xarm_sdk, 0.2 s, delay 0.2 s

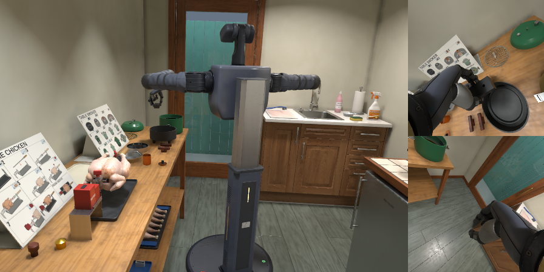R 493 -349 260, 0 0 -100, 98 18 0, 9, tips 15 30 124, 15 64 126, 7 43 74, -10 40 66, -21 40 59. L 629 328 269, -3 -9 -100, -23 -97 9, 30, tips 15 -25 124, 23 -70 125, 7 -70 125, -10 -43 56, -22 -42 51. Base. Camera -1361 668 613, 91 -32 -27, -32 -95 4
right.set_servo_cartesian([492.7, -348.6, 259.6, -179.8, 0.0, 100.2])
right.set_gripper_position(78)
right.move_thumb(15.2, 29.9, 124.4)
right.move_index(15.2, 64.1, 125.9)
right.move_middle(6.7, 43.5, 73.8)
right.move_ring(-9.7, 40.4, 65.8)
right.move_little(-20.9, 39.5, 59.4)
left.set_servo_cartesian([629.1, 327.9, 268.7, 174.8, 0.3, -13.3])
left.set_gripper_position(264)
left.move_thumb(14.9, -25.1, 124.2)
left.move_index(23.3, -69.9, 125.3)
left.move_middle(6.6, -70.0, 125.2)
left.move_ring(-10.0, -43.1, 55.9)
left.move_little(-21.8, -41.6, 50.7)
base.move(0.0, 0.0, 0.0)

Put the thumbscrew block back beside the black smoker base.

right.set_servo_cartesian([491.2, -348.6, 260.2, -179.9, 0.0, 100.2])
right.set_gripper_position(77)
right.move_thumb(15.3, 29.7, 124.4)
right.move_index(15.0, 64.0, 125.9)
right.move_middle(6.6, 43.5, 73.9)
right.move_ring(-9.8, 40.4, 65.4)
right.move_little(-20.7, 39.6, 59.4)
left.set_servo_cartesian([627.8, 327.5, 271.0, 174.8, 0.2, -13.3])
left.set_gripper_position(134)
left.move_thumb(19.3, -63.5, 108.1)
left.move_index(21.7, -49.2, 119.1)
left.move_middle(5.2, -50.1, 117.2)
left.move_ring(-10.1, -43.3, 55.7)
left.move_little(-21.1, -40.8, 51.4)
base.move(60.0, 5.2, 10.3)
